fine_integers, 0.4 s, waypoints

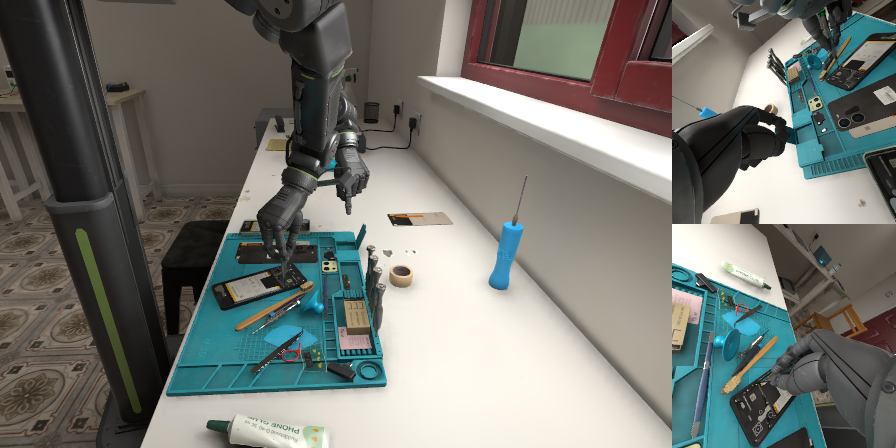R 260 -292 830, -3 2 -100, -78 -63 1, 0, tips 15 33 105, 20 44 105, 5 47 105, -8 35 51, -18 34 46. L 421 -119 842, -6 0 -100, -13 99 1, 0, tips 28 -65 79, 24 -89 104, 5 -33 54, -8 -32 49, -18 -31 46. Base. Camera 189 -866 1180, 25 86 -45, 96 -26 2
26020,-29225,82978,-28281,13494,494,4,1464,3283,10459,2042,4431,10519,453,4664,10488,-849,3507,5088,-1826,3369,4600,42082,-11935,84210,1948,-30791,-104,0,2769,-6517,7911,2361,-8915,10421,463,-3338,5369,-790,-3174,4938,-1823,-3130,4620,0,0,0

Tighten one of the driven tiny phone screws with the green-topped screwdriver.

25928,-29174,83297,-28393,13541,604,0,1557,3681,10350,1949,4171,10423,451,4336,10355,-858,3509,5051,-1828,3390,4470,42090,-11968,84177,1933,-30793,-123,0,2774,-6530,7892,2399,-9231,10228,460,-3340,5360,-791,-3177,4930,-1807,-3134,4612,-21,-4,6
